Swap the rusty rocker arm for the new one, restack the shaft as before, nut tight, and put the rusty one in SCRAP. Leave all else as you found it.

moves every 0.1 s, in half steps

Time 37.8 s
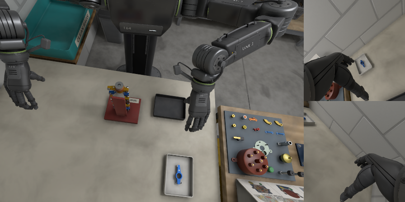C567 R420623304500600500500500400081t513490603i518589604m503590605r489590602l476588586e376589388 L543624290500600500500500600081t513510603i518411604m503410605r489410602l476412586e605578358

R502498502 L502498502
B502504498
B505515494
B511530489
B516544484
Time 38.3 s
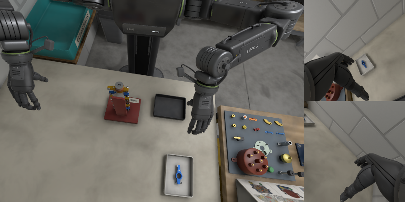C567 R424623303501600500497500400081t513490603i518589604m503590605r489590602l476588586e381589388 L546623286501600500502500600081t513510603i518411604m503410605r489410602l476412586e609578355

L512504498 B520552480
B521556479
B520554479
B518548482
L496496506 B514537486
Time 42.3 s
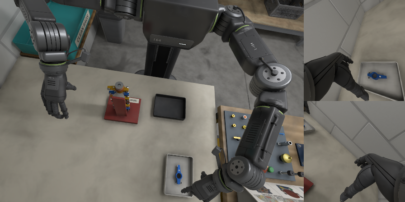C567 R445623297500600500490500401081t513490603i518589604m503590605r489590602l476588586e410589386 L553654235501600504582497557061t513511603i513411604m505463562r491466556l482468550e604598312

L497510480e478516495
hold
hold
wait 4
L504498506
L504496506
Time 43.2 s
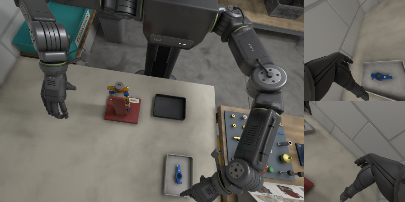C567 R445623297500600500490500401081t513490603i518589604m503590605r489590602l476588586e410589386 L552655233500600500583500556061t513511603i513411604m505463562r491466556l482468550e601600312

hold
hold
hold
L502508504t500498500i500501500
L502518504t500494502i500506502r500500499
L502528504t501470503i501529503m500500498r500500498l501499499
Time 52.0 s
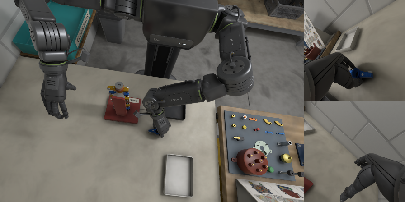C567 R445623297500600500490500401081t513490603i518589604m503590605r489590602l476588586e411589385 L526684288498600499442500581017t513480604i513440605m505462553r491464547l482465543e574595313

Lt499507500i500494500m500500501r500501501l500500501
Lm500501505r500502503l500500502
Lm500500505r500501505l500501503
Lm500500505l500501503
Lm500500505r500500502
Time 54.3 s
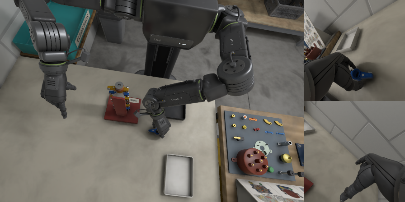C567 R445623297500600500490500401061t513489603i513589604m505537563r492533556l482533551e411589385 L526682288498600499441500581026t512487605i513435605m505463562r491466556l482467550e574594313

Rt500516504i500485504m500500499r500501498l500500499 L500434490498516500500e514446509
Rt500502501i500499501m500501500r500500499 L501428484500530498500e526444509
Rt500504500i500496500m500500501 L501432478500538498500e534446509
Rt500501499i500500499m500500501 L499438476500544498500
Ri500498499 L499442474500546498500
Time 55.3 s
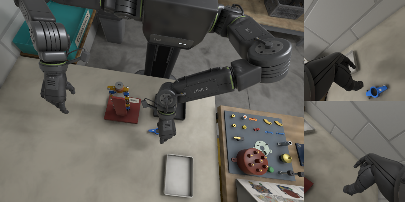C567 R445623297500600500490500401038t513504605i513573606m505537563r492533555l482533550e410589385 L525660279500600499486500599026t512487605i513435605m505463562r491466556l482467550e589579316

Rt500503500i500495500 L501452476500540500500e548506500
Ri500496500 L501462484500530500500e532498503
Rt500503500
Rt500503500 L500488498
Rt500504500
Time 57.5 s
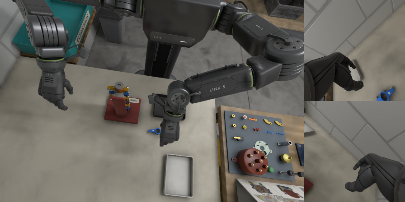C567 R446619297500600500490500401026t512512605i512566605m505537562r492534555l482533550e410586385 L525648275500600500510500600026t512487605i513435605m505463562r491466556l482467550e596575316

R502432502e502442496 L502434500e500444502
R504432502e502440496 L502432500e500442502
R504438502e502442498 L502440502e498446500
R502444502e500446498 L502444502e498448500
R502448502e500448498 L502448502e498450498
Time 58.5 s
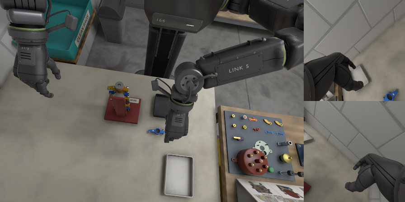C567 R446596297500600500490500401026t512512605i512566605m505537562r492534555l482533550e411563385 L525625275500600500510500600026t512487605i513435605m505463562r491466556l482467550e596552316

R504436502e500436498 L502436502e498440500
R504438502e502438498 L502436502e498442500
R504442502e502442498 L502442502e498446500
R502444502e500446498 L502446502e498450500
R502446502e500448498 L502448502e498452498
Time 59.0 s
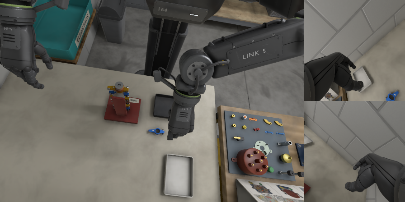C567 R446583297500600500490500401026t512512605i512566605m505537562r492534555l482533550e411552385 L525612275500600500510500600026t512487605i513435605m505463562r491466556l482467550e596541317

R502446502e500446498 L502446502e498450498
R502446502e500444498 L504444502e498448498
R504444502e500442498 L504444502e498446498
R504446504e500442498 L504446502e496446498
R504452504e500444498 L502454502e494448496
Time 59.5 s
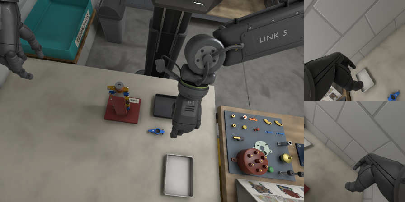C567 R446573297500600500490500401026t512512605i512566605m505537562r492534555l482533550e411541385 L525602275500600500510500600026t512487605i513435605m505463562r491466556l482467550e596530316

R502462502e500456498 L502464502e494460496
R502476502e500470498 L502476502
hold
hold
hold
hold
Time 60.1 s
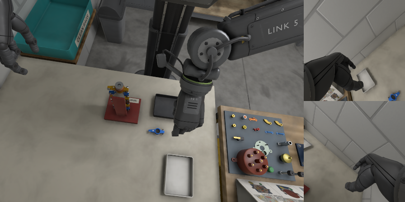C567 R446569297500600500490500401026t512512605i512566605m505537562r492534555l482533550e410535386 L525598275500600500510500600026t512487605i513435605m505463562r491466556l482467550e596524316

B498503500
B491510500
B482520499
B473531499
B466540499
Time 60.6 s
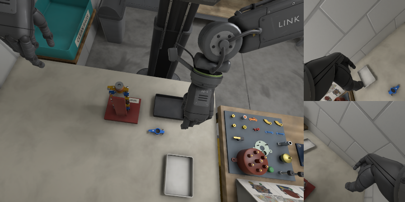C567 R452569302501600501490501401026t512512605i512566605m505537562r492534555l482533550e418535391 L531598280501600500510500600026t512487605i513435605m505463562r491466556l482467550e604524322

B460546499
B457549499
B457550498
B458549498
B461545498
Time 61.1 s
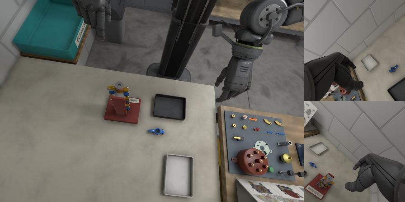C567 R482568324500600500489500401026t512512605i512566605m505537562r492534555l482533550e445535410 L561597301500600500511500599026t512487605i513435605m505463562r491466556l482467550e629524340

B466539499
B473531500
B481522500
B490511500
hold
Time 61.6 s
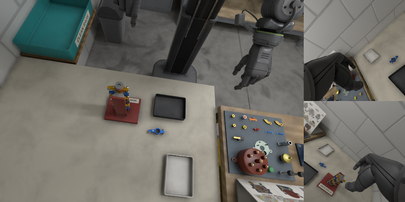C567 R496568333500600500489500401026t512512605i512566605m505537562r492534555l482533550e460535421 L575597311500600500511500599026t512487605i513435605m505463562r491466556l482467550e645525350

hold
hold
hold
hold
hold
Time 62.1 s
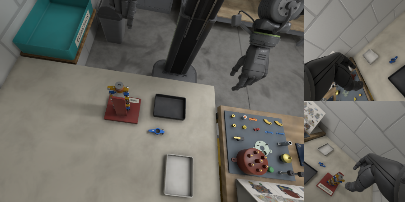C567 R494568333500600500489500401026t512512605i512566605m505537562r492534555l482533550e460535421 L573597310500600500511500599026t512487605i513435605m505463562r491466556l482467550e645524350

hold
hold
hold
hold
hold
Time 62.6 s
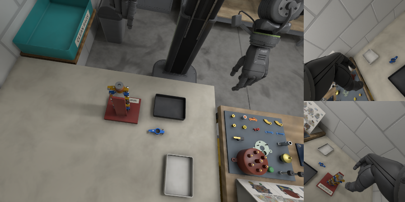C567 R494569332500600500489500401026t512512605i512566605m505537562r492534555l482533550e460535421 L573597310500600500511500599026t512487605i513435605m505463562r491466556l482467550e645524350

hold
hold
R504500502
R506504500500502496500
R512510496498504488500
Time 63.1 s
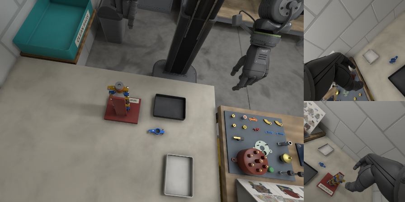C567 R495569333501600500488500401026t512512605i512566605m505537562r492534555l482533550e460535421 L573597310500600500511500599026t512487605i513435605m505463562r491466556l482467550e645524350

R520516493497508478500
R526524491495514470500e496524494
R532530489495518460500e494532496
R536534487496524450500e494538496
R538538487496530440500e494542500
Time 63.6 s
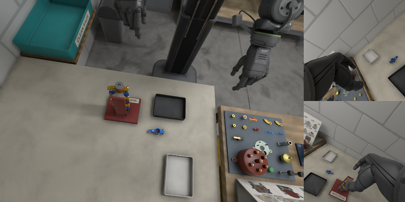C567 R501574330526597496478502403026t512512605i512566605m505537562r492534555l482533550e459539421 L573597310500600500511500599026t512487605i513435605m505463562r491466556l482467550e645524350

R538540487497536432500e494546504
R536540489499540426500e494546510
R530538489501546420500e491548518
R520534493503550414500e491544526
R508530494505556410500e493540534
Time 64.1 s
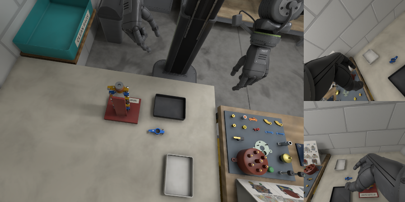C567 R508582327568571482455521413026t512512605i512566605m505537562r492534555l482533550e458549424 L573597310500600500511500599026t512487605i513435605m505463562r491466556l482467550e645524350

R496526498508560406500e495536540 Le498504498
R484524501510562406500e496526544
R472520505512564404500e498518546
R462516509512564406500e498508548
R454514512511562408500e500500548
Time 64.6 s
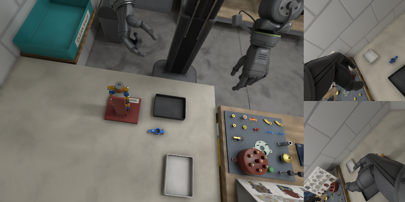C567 R504584326584521450449559438027t512512605i512566605m505537562r492534555l482533550e457554433 L573597310500600500511500599026t512487605i513435605m505463562r491466556l482467550e645525350

R449510516511558410500e500496546
R447508518511554414500e503478536 Le496500500
R447504520511550416500
R451504520511546420500
R455502520511544420500
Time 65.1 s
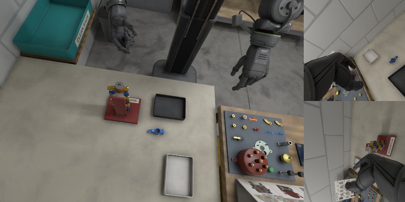C567 R494584328565485425470585457027t512512605i512566605m505537562r492534555l482533550e457551441 L573597310500600500511500599026t512487605i513435605m505463562r491466556l482467550e645524350

R465500517509536428500
R475500515508530434500
R484500511506524440500e505440480 Le496502500
R490502510506518446500e503432472
R498502508506514450500e505430460
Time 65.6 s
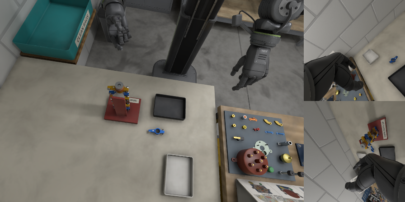C567 R485584330534466412503594465027t512512605i512566605m505537562r492534555l482533550e458546443 L573597310500600500511500599026t512487605i513435605m505463562r491466556l482467550e645524350

R510500502504508450500e504442458
R516504501504506458500e503466462
R512502502503504470500e501484480
R506502504503504480500e500492488
R504500504502502488500
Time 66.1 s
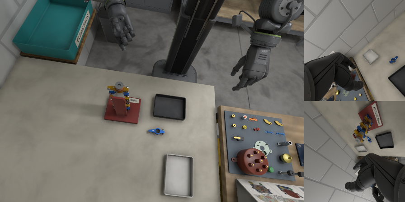C567 R486584330521461410525591467027t512512605i512566605m505537562r492534555l482533550e459537437 L573597310500600500511500599026t512487605i513435605m505463562r491466556l482467550e645524350

hold
R504500502500500498500
R504498502
hold
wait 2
R504498500498502490500
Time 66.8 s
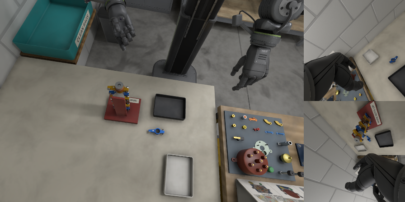C567 R486585330521461410526591467027t512512605i512566605m505537562r492534555l482533550e459537437 L573597310500600500511500599026t512487605i513435605m505463562r491466556l482467550e645524350

R508496492499506472500
R513492482498512446500
R517488475497518414500
R517488467494524382500
R513490462494526352500
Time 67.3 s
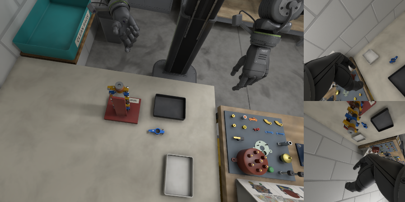C567 R487583326495456410557573462027t512512605i512566605m505537562r492534555l482533550e457547437 L573597310500600500511500599026t512487605i513435605m505463562r491466556l482467550e645524350

R505494462493528326500e508652490
R497502466489528301500e524672493
R487514471486526283500
R479528479481526269500
R476546489473524263500
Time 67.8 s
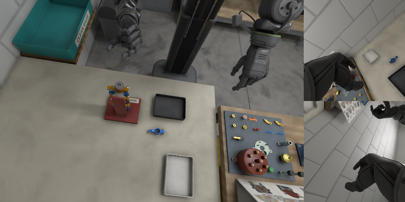C567 R485585319444493418581476447027t512512605i512566605m505537562r492534555l482533550e462580435 L573597310500600500511500599026t512487605i513435605m505463562r491466556l482467550e645524350

R476562497467526263500e604678500
R478576505461530268500e620664502
R481586513458534278500e628644501
R489594520458538294500e634624501
R497596524461540316500e630602501
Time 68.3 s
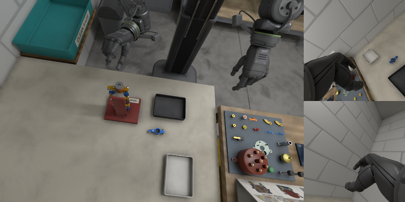C567 R481602319480555419447424462027t512512605i512566605m505537562r492534555l482533550e484611436 L573597310500600500511500599026t512487605i513435605m505463562r491466556l482467550e645524350

R505590524466540341500e620580500
R509578524473538369500e604560498
R511562520480532399500e584542497
R509544516486522433500e558526498
R508524510491514464500e532514497
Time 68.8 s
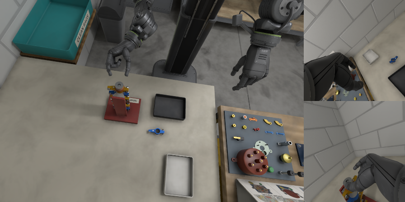C567 R483617323505544410401493491027t512512605i512566605m505537562r492534555l482533550e504623437 L573597310500600500511500599026t512487605i513435605m505463562r491466556l482467550e645524350

R504510506497506484500e514506497
hold
R502498502
hold
hold
R503502486t500501500
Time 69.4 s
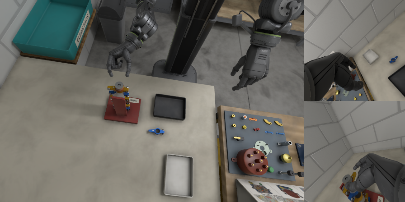C567 R483619324506542410400500493027t512512605i512566605m505537562r492534555l482533550e506624437 L573597310500600500511500599026t512487605i513435605m505463562r491466556l482467550e645524350

R503508472i500499500
R503516460
R503522460500502502500
R503526470
R505526484
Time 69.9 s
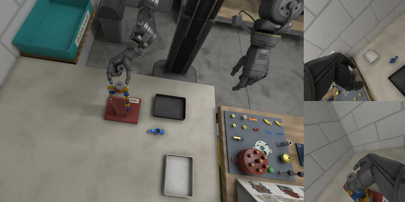C567 R483622317505542410400500494025t512513605i512565605m505537562r492534555l482533550e508625431 L573597310500600500511500599026t512487605i513435605m505463562r491466556l482467550e645524350

R504520496
hold
hold
Rt500503500i500497500
Rt500509500i500491500
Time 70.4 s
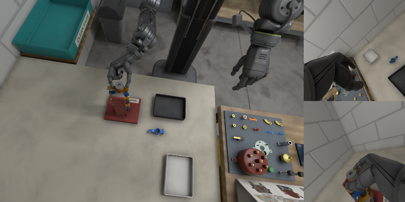C567 R484625316505542410400499494025t512513605i512565605m505537562r492534555l482533550e510626430 L573597310500600500511500599026t512487605i513435605m505463562r491466556l482467550e645524350

Rt500507500i500492500
Rt501516497i502485497m500500499r500500499l501500499
Rt504532487i506468486m500500497r500500498l501500498
Rt507546471i510456470r500500497
R502498502500498500500t508548467i511454465m500500497l501500498
